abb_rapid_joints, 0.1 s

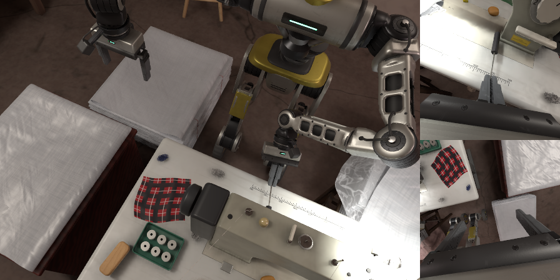R joints -26 116 35 102 114 -91 26, 393 -376 320, 0 0 -100, 0 -100 0, 110. L joints 82 19 -130 120 -157 88 -44, 399 103 38, 69 13 -71, 21 -98 2, 3. Torso joints 402. Camera 802 13 926, -45 -15 -88, -41 91 5
T_ROB_R: MoveAbsJ [-25.7,116.1,34.6,102.2,114.2,-90.9,25.7], vmax, fine, tool0;
T_ROB_R: g_MoveTo 110.0;
T_ROB_L: MoveAbsJ [81.9,18.9,-129.8,119.8,-157.5,88.3,-44.2], vmax, fine, tool0;
T_ROB_L: g_MoveTo 3.0;
Set_torso [402.0];

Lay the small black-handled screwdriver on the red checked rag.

T_ROB_L: MoveAbsJ [80.2,16.2,-128.7,123.5,-159.6,92.2,-40.9], vmax, fine, tool0;
T_ROB_L: g_MoveTo 0.0;
